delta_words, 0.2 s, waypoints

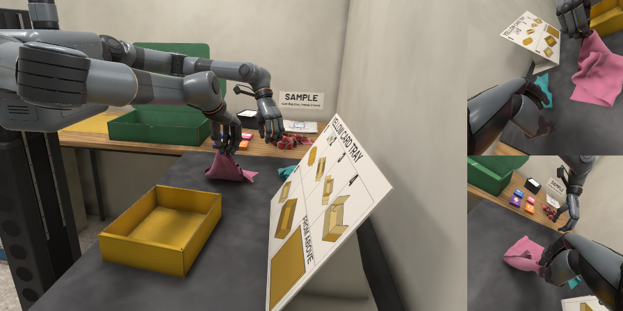R -28 312 873, 0 100 1, 58 0 82, 0, tips 17 42 122, 24 57 124, 6 56 124, -13 53 121. L 117 334 1070, 0 100 0, -39 0 92, 34, tips 17 -21 124, 26 -72 125, 6 -72 124, -15 -73 121. Base. Camera 444, 0 35 93, 100 -1 0

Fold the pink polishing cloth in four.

R left 5 up 3 near 3 ccw 1 open 1t501505499i500495498m500498499r500499500 L right 0 open 1t500501500i500500500m500500500r500500499 B500500500
